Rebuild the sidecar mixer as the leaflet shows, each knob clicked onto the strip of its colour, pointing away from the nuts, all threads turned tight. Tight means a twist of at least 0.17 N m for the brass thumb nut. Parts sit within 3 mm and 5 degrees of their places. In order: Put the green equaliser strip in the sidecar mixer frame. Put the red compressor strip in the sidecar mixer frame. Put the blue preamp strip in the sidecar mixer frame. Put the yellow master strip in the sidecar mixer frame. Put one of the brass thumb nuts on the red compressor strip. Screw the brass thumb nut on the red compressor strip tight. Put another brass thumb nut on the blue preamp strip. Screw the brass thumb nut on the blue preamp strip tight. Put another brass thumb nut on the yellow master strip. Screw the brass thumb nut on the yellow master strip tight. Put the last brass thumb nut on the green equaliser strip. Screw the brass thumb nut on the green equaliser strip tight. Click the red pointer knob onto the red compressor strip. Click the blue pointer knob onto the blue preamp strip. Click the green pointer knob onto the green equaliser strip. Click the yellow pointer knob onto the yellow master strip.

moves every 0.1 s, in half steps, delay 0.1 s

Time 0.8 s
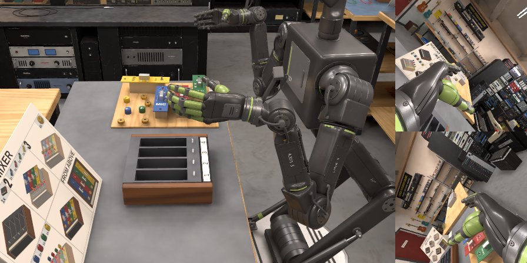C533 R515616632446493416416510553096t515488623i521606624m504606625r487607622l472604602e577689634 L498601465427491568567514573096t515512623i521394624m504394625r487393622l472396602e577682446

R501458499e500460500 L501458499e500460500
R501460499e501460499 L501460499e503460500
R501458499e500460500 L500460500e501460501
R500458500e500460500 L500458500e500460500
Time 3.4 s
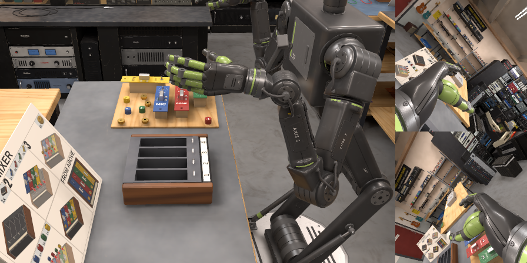C533 R513599628450514415414501551075t515501624i524589625m506593625r490540566l478539560e577663644 L498584465427491568567513573096t515512623i521394624m504394625r487393622l472396602e579664447

R484492455562478488500t500512500i500488500m500488500
R484496452562474488500t500511500i500488500m500488500
R484508452557470486500t500510500i500493500m500488500
R485530454553468484500t500509500i500495500m500493500
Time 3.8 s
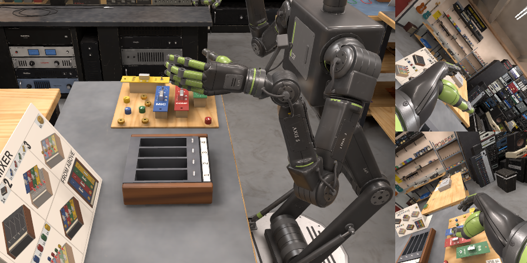C533 R510600619466552422407491535048t515514624i524576626m506579625r490540566l478539560e574648659 L498584465427491568567514573096t515512623i521394624m504394625r487393622l472396602e579664447

R488560457546468485500t500502500i500496500m500495500
R491584463536470486500t500503500i500497500m500497500
R493596471527478489500m500498500
R497600479517486492500t501513497i499494498m500494498r500500498l501500498
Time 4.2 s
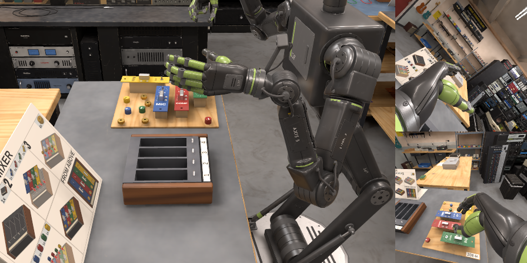C533 R507613611491580440400495508034t515521625i524569626m506571625r490540566l478539560e574636666 L498584465427491568567513573096t515512623i521394624m504394625r487393622l472396602e579664447

R499604484512490495500t500504499i500498499m500498499r501500500l501500500 L503498500
R500604492507492496500t500499500i500501500m500501500
R500602494504494499500r500500501l500500501
R502592496t500497501
